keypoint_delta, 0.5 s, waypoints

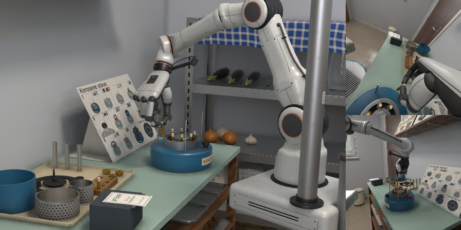R -30 451 1883, 17 99 1, -59 10 -80, 0, tips 24 53 154, 26 78 156, 9 64 89, -15 61 79, -31 59 72. Base. Camera 607, 0 21 98, 100 -2 0

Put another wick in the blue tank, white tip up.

R568492583522492520523497509t501506497i501495497m500500500r500500500l501500500 B500500500
